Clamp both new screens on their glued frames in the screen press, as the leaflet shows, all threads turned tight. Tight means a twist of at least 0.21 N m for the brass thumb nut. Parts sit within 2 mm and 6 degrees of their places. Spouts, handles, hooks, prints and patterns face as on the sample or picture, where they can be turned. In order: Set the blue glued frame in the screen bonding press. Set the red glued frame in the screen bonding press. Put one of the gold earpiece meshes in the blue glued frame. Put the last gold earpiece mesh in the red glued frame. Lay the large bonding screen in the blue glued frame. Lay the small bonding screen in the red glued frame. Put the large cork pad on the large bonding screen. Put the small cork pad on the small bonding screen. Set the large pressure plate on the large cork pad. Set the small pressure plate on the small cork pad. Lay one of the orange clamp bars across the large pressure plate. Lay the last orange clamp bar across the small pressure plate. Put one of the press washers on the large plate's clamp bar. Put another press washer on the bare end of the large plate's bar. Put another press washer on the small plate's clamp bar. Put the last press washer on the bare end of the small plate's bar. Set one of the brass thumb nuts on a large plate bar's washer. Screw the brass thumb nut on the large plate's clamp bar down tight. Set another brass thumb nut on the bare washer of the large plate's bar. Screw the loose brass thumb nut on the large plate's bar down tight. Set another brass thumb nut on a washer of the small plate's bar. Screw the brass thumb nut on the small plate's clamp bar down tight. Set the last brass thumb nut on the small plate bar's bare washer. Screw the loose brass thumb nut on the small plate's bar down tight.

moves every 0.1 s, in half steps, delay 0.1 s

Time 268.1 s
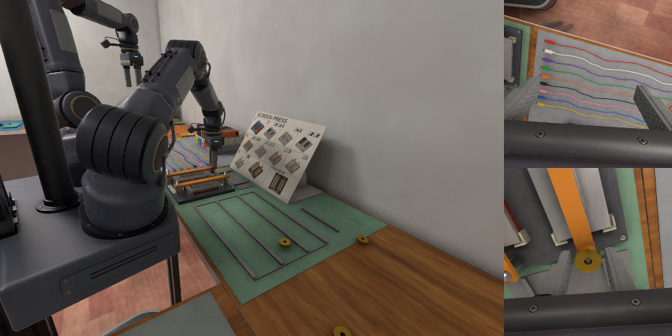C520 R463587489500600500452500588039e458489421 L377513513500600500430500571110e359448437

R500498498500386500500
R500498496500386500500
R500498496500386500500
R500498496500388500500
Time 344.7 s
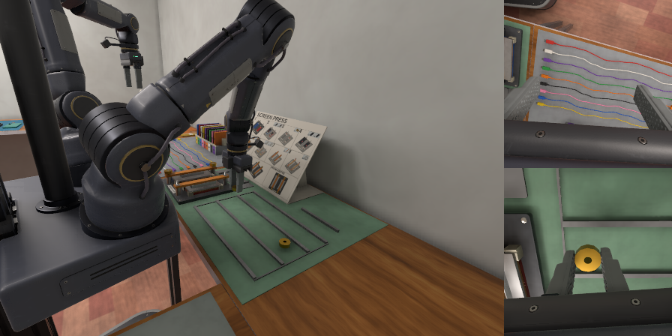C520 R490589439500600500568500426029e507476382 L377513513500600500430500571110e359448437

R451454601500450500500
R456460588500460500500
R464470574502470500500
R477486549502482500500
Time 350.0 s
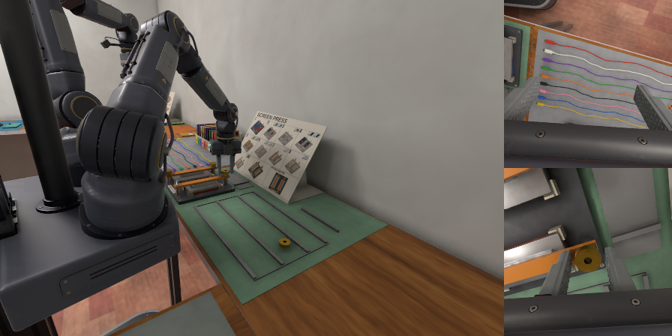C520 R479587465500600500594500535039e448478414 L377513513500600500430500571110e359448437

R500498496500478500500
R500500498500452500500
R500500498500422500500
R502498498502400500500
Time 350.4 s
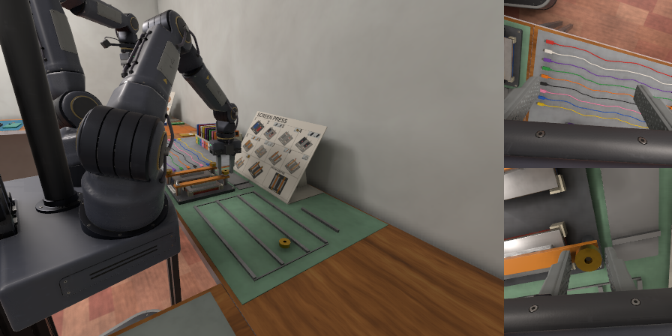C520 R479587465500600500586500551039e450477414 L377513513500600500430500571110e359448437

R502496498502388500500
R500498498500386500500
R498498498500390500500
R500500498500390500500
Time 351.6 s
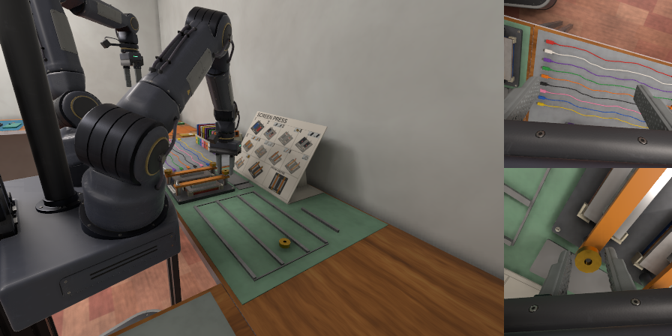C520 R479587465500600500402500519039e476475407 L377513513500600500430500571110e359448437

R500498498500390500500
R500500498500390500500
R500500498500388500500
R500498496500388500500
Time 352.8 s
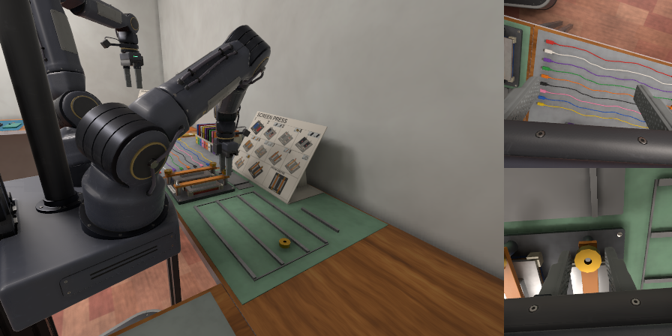C520 R479587465500600500566500424039e498486402 L377513513500600500430500571110e359448437

R500498496502466502500
R500498496500488502500
hold
hold
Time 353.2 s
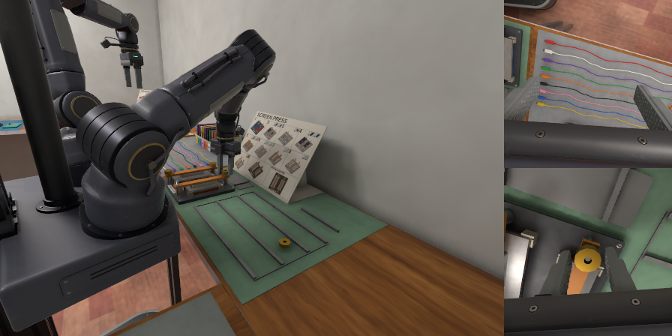C520 R479587465499600500585501448033e500488401 L377513513500600500430500571110e359448437

R500500498500500498492
hold
hold
R500500498500524500504
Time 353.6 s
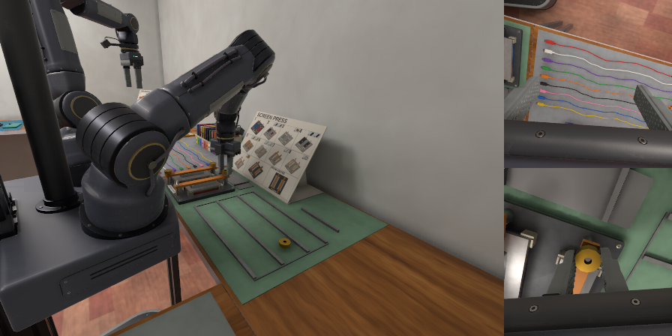C520 R479587465500600500586500448028e500488401 L377513513500600500430500571110e359448437

R500500498500550500500
R500500498500578500500
R500500498500600500500
R500500498500612500500
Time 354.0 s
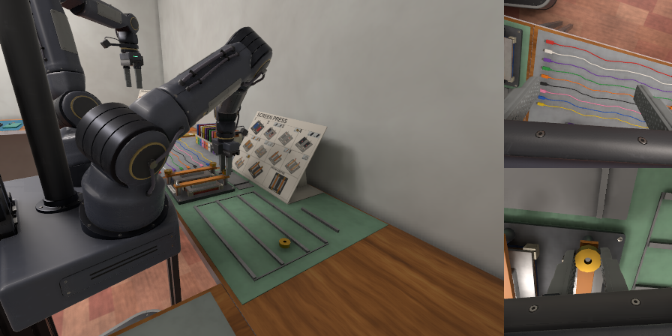C520 R479587465500600500564500423028e498486402 L377513513500600500430500571110e359448437

R500500498500612500500
R500500498500612500500
R500500496500612500500
R502500496500612500500
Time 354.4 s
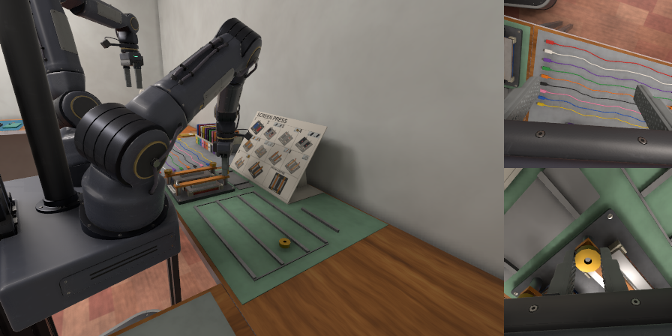C520 R479587465500600500487500401028e491482403 L377513513500600500430500571110e359448437

R500500496500612500500
R500500496500612500500
R500500496500612500500
R500500496500614500500
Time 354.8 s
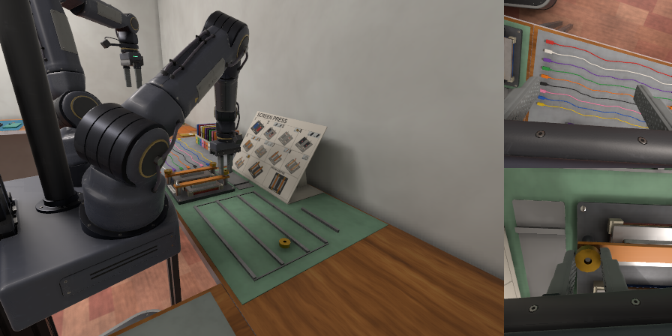C520 R479587466500600500419500442028e484478405 L377513513500600500430500571110e359448437

R500500496498612500500
R500500496498614500500
R500500496500614500500
R500500496500612500500
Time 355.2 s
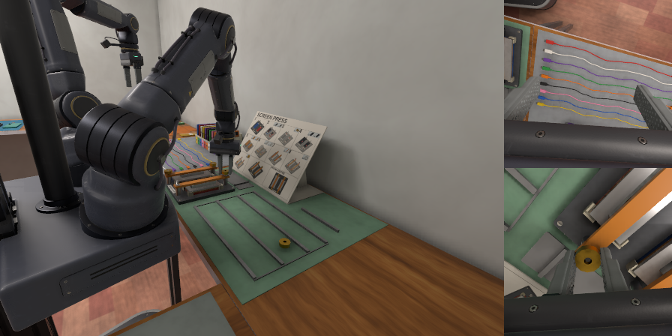C520 R479587466500600500402500521028e476476407 L377513513500600500430500571110e359448437

R500500496500614500500
R500500496500612500500
R500500496500614500500
R500500496500612500500
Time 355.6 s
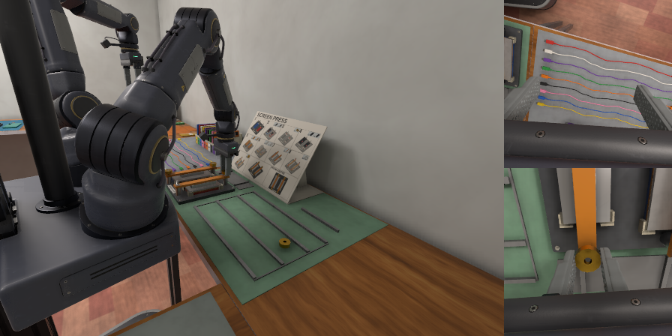C520 R479587465500600500449500586028e467474409 L377513513500600500430500571110e359448437

R500500496500612500500
R500500496500610500500
R500500496500614500500
R500500498500612500500
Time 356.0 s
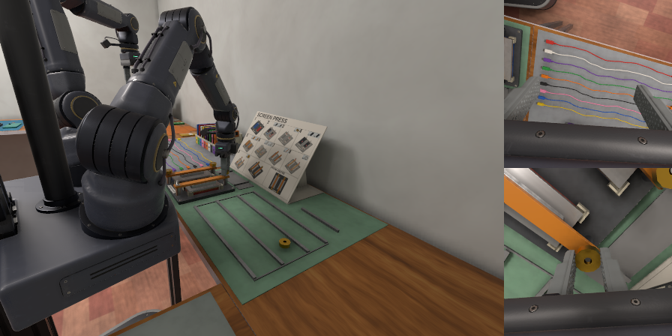C520 R479587465500600500529500596028e458475412 L377513513500600500430500571110e359448437

R500500498500608500500
R500500498500590500500
R500500498500564500511
R500500498500536500500
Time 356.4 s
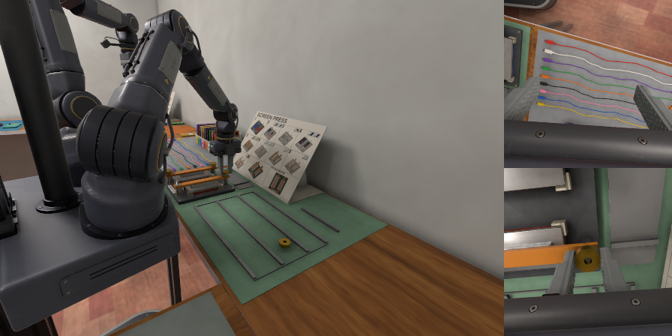C520 R479587465500600500587500550028e450477414 L377513513500600500430500571110e359448437

R500500498500512500500
hold
R500498498500496500500
R500498498500476500500
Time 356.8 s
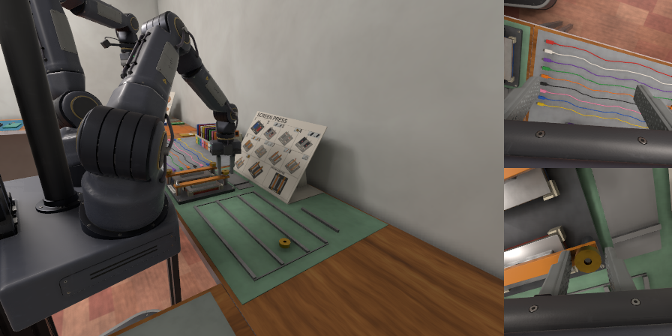C520 R479587465500600500594500535039e448478414 L377513513500600500430500571110e359448437

R500498498500450500500
R500498496500420500500
R500498496500398502500
R500498498502390502500
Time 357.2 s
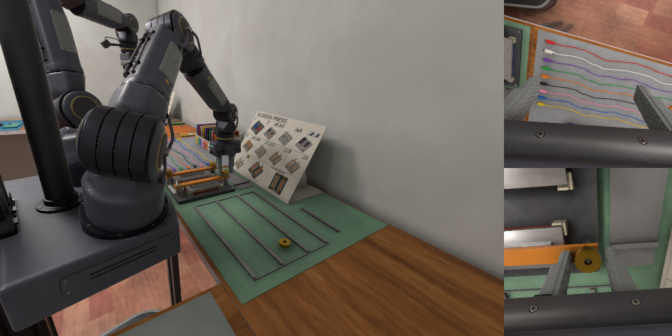C520 R479587465500600500576500565039e452477413 L377513513500600500430500571110e359448437

R502498498502386500500
R500498498500384500500
R500498496500386500500
R500498498500386500500
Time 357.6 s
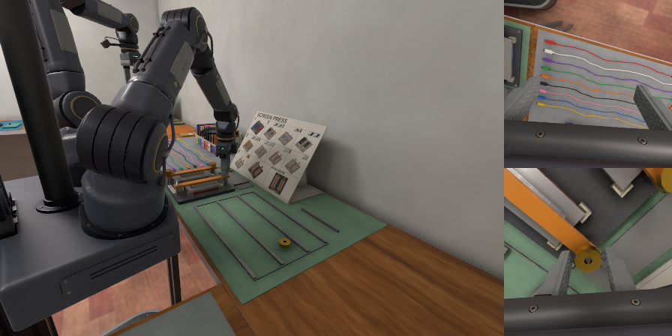C520 R479587465500600500503500600039e461475411 L377513513500600500430500571110e359448437

R500500498500386500500
R500500498500386500500
R500498496500388500500
R500498496500386500500
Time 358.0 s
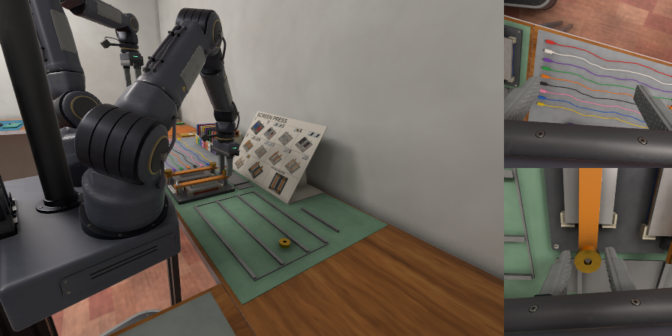C520 R479587465500600500427500568039e470475409 L377513513500600500430500571110e359448437

R500498498500388502500
R500498498500386502500
R500498498502384500500
R500500496502386500500
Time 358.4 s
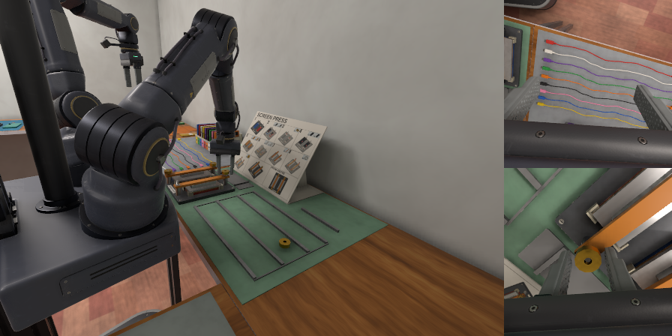C520 R479587465500600500400500491039e480477406 L377513513500600500430500571110e359448437

R500500498500386500500
R500500498500386500500
R500498498500388500500
R500498496500384500500
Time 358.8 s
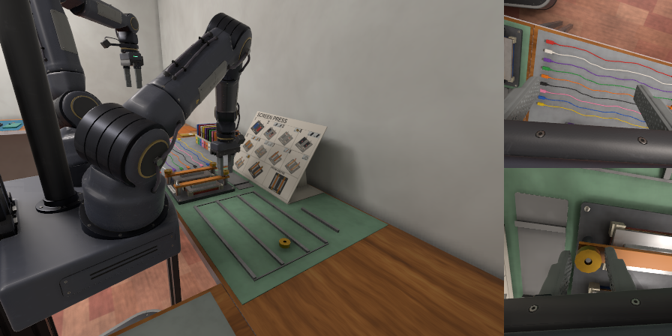C520 R479587466500600500440500420039e488480405 L377513513500600500430500571110e359448437

R500498496502386500500
R500500498502384500500
R500500498500386500500
R500498498500386500500
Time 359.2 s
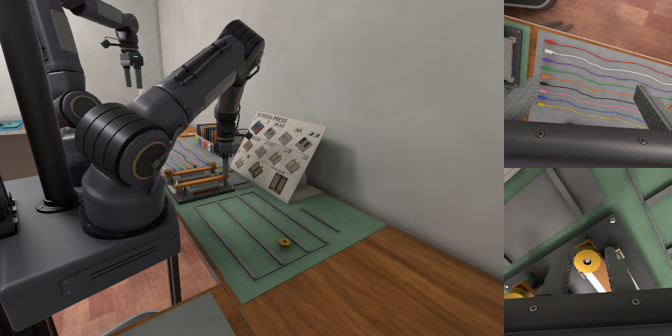C520 R479587465500600500521500402039e495484403 L377513513500600500430500571110e359448437

R500498498500390500500
R500498496500408500500
R500498498500432500485
R500500498500462500500
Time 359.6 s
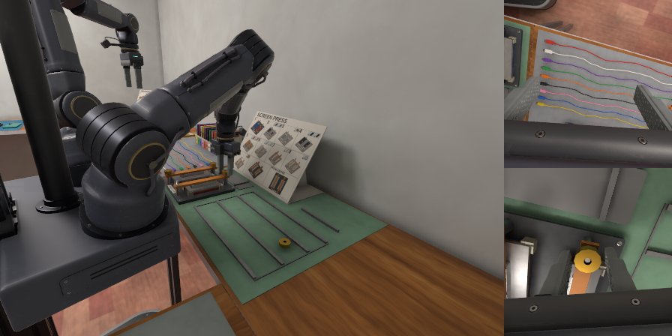C520 R479587465500600500583500444039e500488402 L377513513500600500430500571110e359448437

R500500498
hold
hold
hold
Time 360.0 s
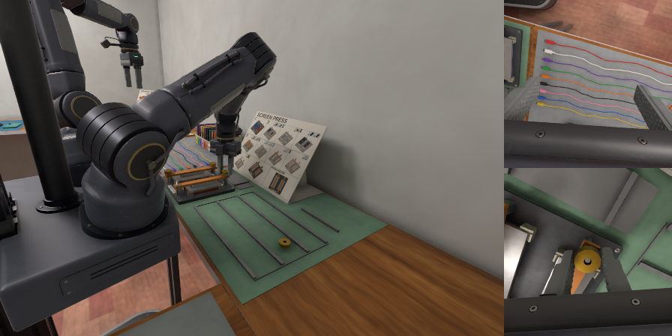C520 R479587465500600500591500459028e501489401 L377513513500600500430500571110e359448437

R500498496502500502493
hold
R500498496500500500504
hold
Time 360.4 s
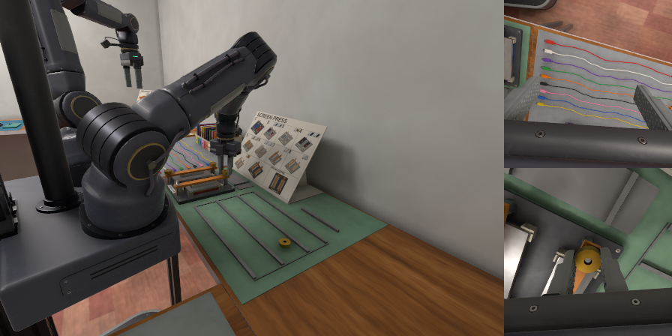C520 R479587465500600500591500459028e501489401 L377513513500600500430500571110e359448437

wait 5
R500498496500524500500
R500498496500552500500
R500498496500580500500
R500498496500604500500
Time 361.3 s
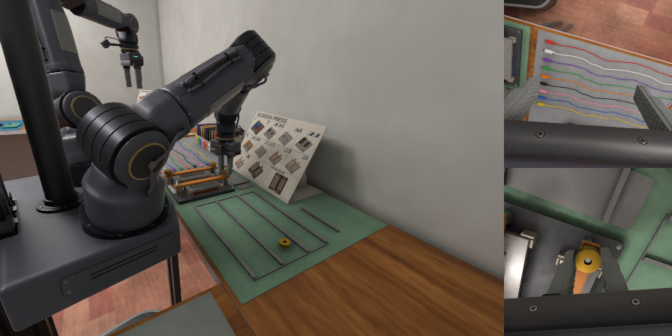C520 R479587465500600500583500444028e500488401 L377513513500600500430500571110e359448437

R500498496500612500500
R500498496500614500500
R500498496500616500500
R500498496500618500500
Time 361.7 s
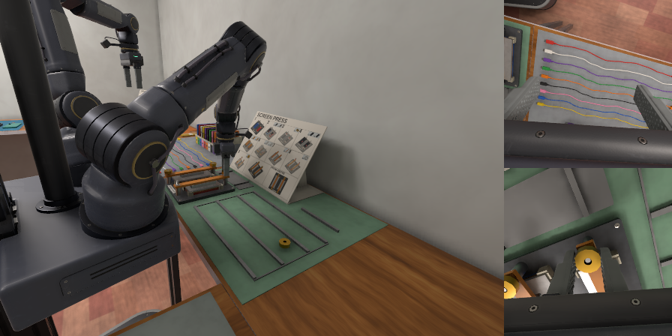C520 R479587465500600500519500402028e494483403 L377513513500600500430500571110e359448437

R500498496500616500500
R500498496500616500500
R500498496500614500500
R500498498500616500500
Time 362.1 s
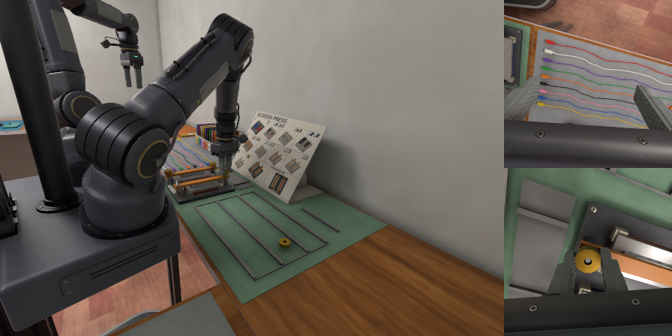C520 R479587465500600500438500421028e487479405 L377513513500600500430500571110e359448437

R500498498500614500500
R500498498500614500500
R500498498500616500500
R500498498500618500500
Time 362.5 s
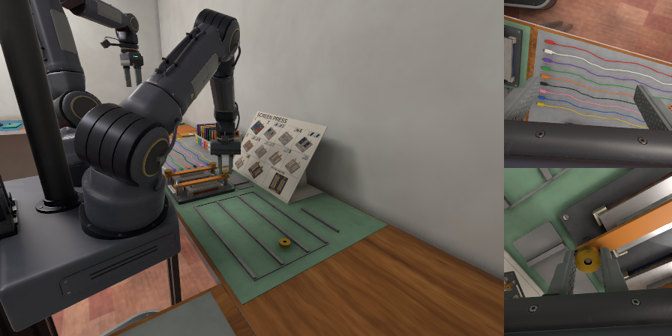C520 R479587465500600500400500493028e479476407 L377513513500600500430500571110e359448437

R500498498500616500500
R500498498500616500500
R500498498500614500500
R500498498500616500500
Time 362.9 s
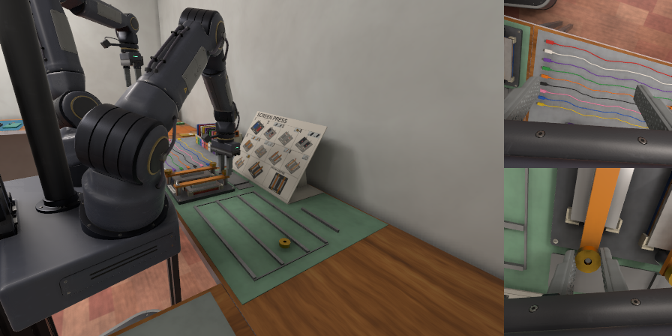C520 R479587465500600500429500570028e470475409 L377513513500600500430500571110e359448437

R500498496500616500500
R500498496500616500500
R500498496500614500500
R500498496500616500500
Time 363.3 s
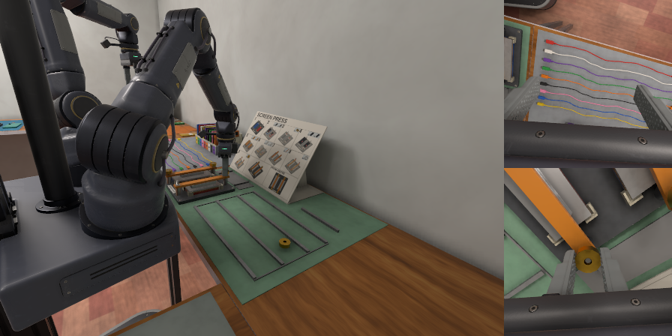C520 R479587465500600500505500600028e461475411 L377513513500600500430500571110e359448437

R500498496500614500500
R500498496500612500500
R500498496500594500500
R500498496498566500511
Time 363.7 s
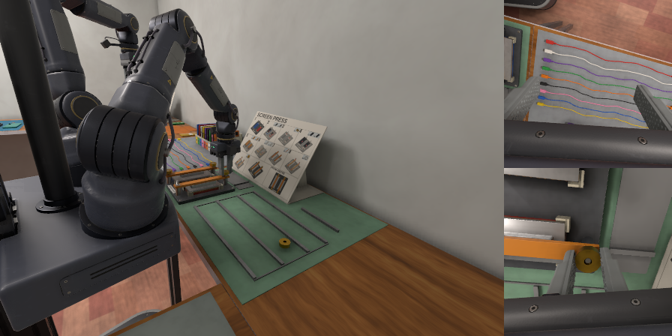C520 R479588465499600500578500563028e452476413 L377513513500600500430500571110e359448437

R500498496498536500500
hold
hold
R500500498500494500500
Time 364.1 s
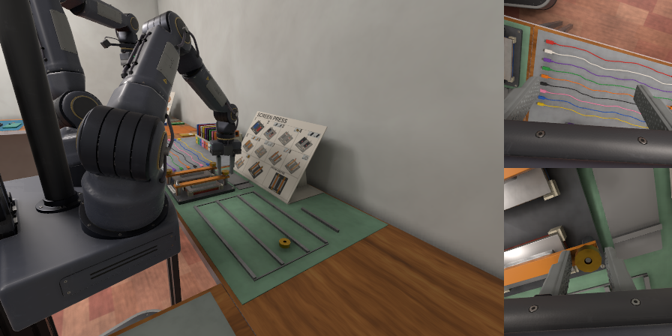C520 R479587465500600500594501535039e448478414 L377513513500600500430500571110e359448437

R500500498500476500500
R502498498502452500500
R502498498502420500500
R500498498500398500500
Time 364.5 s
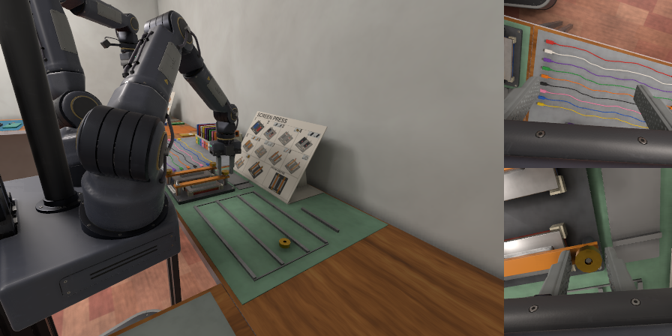C520 R479588465500600500586500551039e450477414 L377513513500600500430500571110e359448437

R500498498500386500500
R500498498500384500500
R500498498502386500500
R500498498502384500500
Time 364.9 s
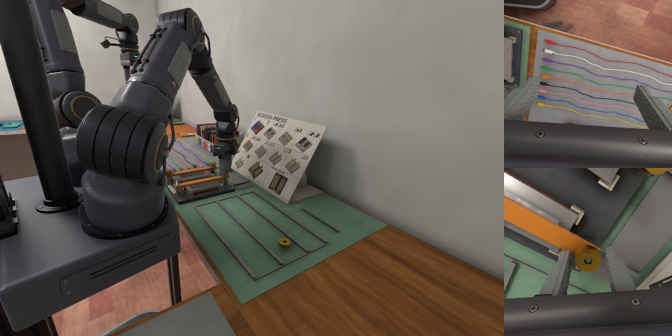C520 R479588465500600500525500597039e459475412 L377513513500600500430500571110e359448437

R500498496500388500500
R500498498500384500500
R500500498500386500500
R500498498500386500500
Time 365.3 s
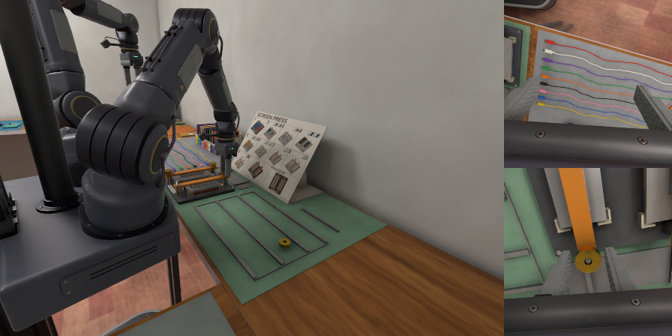C520 R479587465500600500443500582039e468475409 L377513513500600500430500571110e359448437

R500498496500386500500
R500498496500386500500
R500500498500384500500
R500500498500386500500
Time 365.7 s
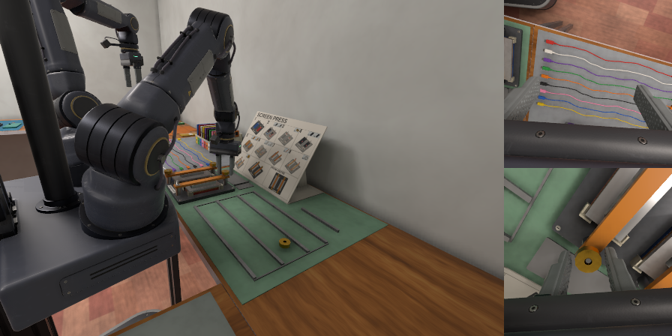C520 R479587465500600500401500512039e477476407 L377513513500600500430500571110e359448437

R500500498500384500500
R500498496500384500500
R500498498500386500500
R500498498500386500500
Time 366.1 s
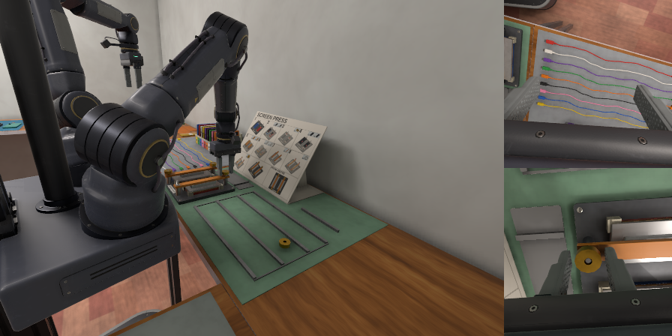C520 R479587465500600500425500434039e486479405 L377513513500600500430500571110e359448437

R500500498500384502500
R500500496500386502500
R500498496502384500500
R500498498502386500500
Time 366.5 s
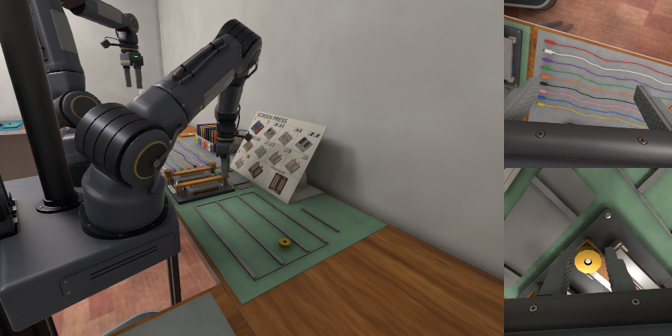C520 R479588465499600499500499400039e493483403 L377513513500600500430500571110e359448437

R500498498500386500500
R500500498500390500500
R500498498502408500500
R500498496502432500485
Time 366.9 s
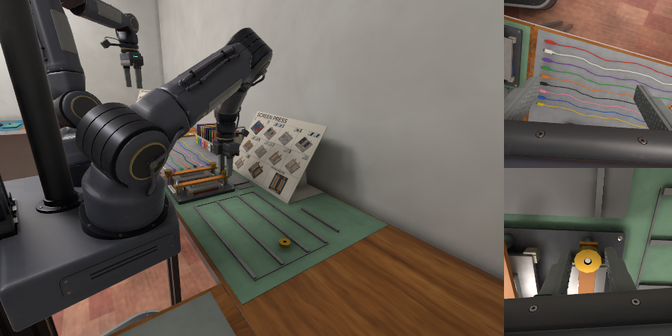C520 R479587465500600500573500432039e499487402 L377513513500600500430500571110e359448437

R500498496500464500500
hold
hold
R500500498500500500493
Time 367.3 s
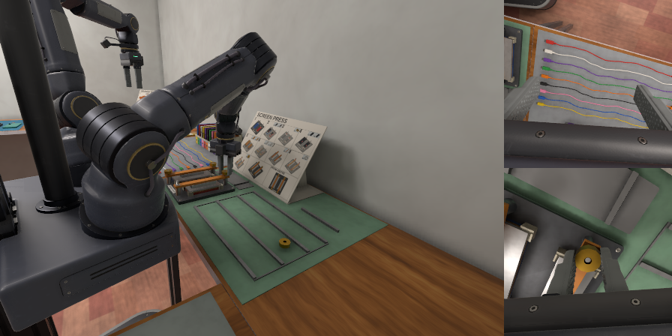C520 R479587465500600500591500459028e501489401 L377513513500600500430500571110e359448437

hold
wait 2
R500500498500524500500
R500500498500552500500
R500500498500580500500
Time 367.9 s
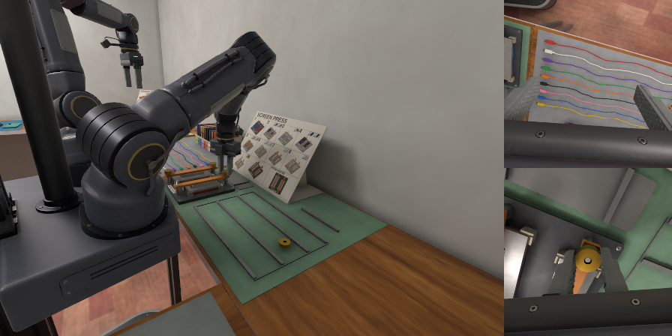C520 R479587465500600500586500448027e501489401 L377513513500600500430500571110e359448437

R500500498500602500500
R500500498500612500500
R502500498500614500500
R502500498500614500500
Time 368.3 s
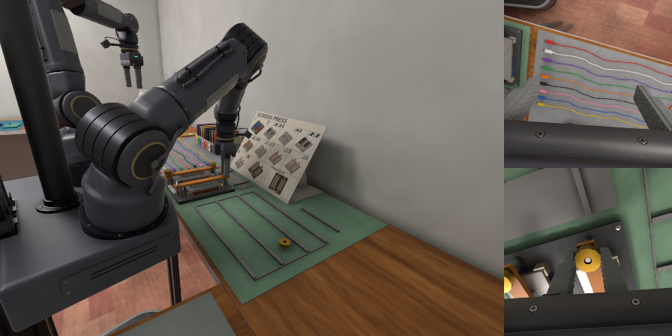C520 R479587465500600500528500404028e496485403 L377513513500600500430500571110e359448437

R502500498500614500500
R502500496500614500500
R502500496498614500500
R502500496498616500500
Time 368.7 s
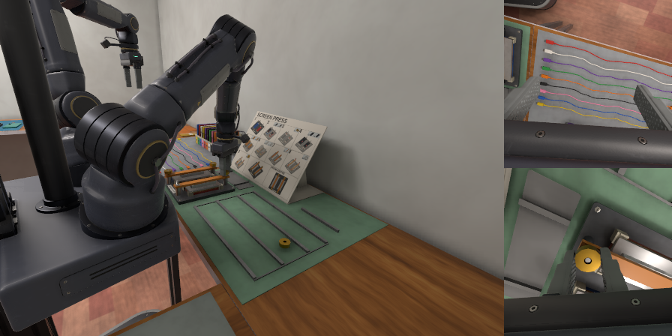C520 R479587466500600501447500415028e489480404 L377513513500600500430500571110e359448437

R500500496498614500500
R500500496498616500500
R500500496498618500500
R500500496498614500500
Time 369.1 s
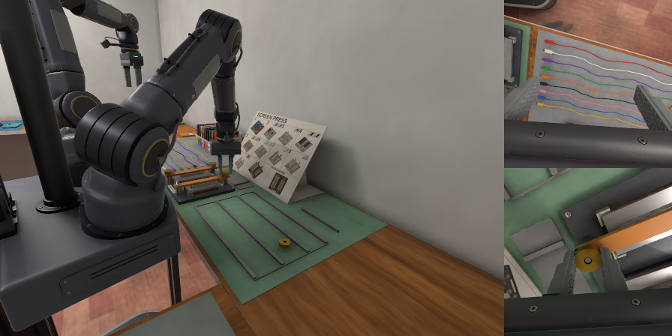C520 R479588466500600500401500485028e481477406 L377513513500600500430500571110e359448437

R500500496498612500500
R500500496500614500500
R500500496500614500500
R500500496500616500500
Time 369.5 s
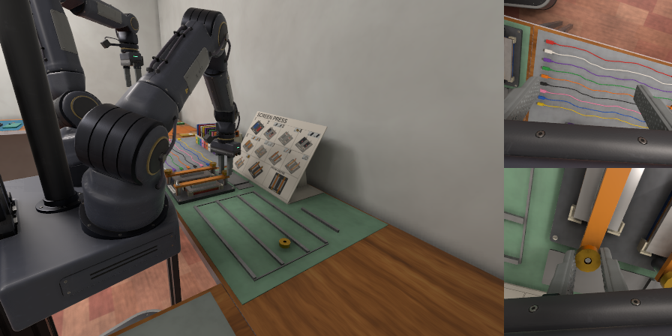C520 R479588466500600500423500563028e473475408 L377513513500600500430500571110e359448437

R500500496500614500500
R500500496498614500500
R500500496498614500500
R500500496500616500500
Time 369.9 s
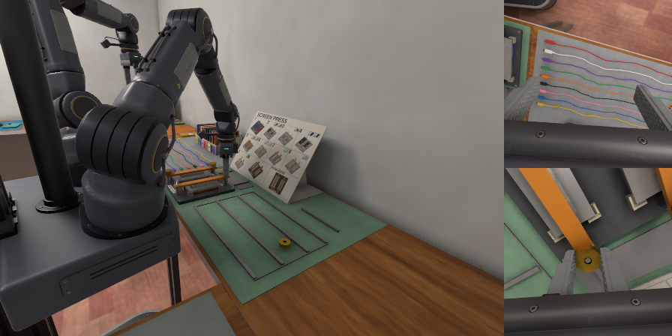C520 R479588465500600500496500600028e463475410 L377513513500600500430500571110e359448437

R500500496500614500500
R500500498498616500500
R500500498498610500500
R500500498500590500500
